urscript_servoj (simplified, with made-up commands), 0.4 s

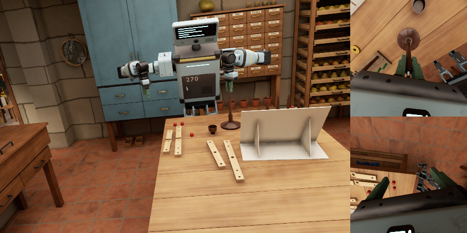R joints 12 88 26 135 99 -102 -65, 313 -395 1027, 0 0 -100, -94 -34 0, 110. L joints 121 39 -84 103 -82 99 -167, 487 178 1056, 0 0 -100, -78 -63 0, 15. Torso joints 437. Base. Camera 2177 -84 1567, -93 -6 -36, -2 99 -11
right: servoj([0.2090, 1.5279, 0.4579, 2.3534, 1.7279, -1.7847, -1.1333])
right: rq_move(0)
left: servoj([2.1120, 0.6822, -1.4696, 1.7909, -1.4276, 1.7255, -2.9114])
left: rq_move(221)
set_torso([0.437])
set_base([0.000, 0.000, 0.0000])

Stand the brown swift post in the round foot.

right: servoj([0.2091, 1.5272, 0.4581, 2.3530, 1.7276, -1.7855, -1.1340])
left: servoj([2.1085, 0.6822, -1.4709, 1.7916, -1.4309, 1.7231, -2.9114])
left: rq_move(190)
set_base([0.000, 0.000, 0.0001])
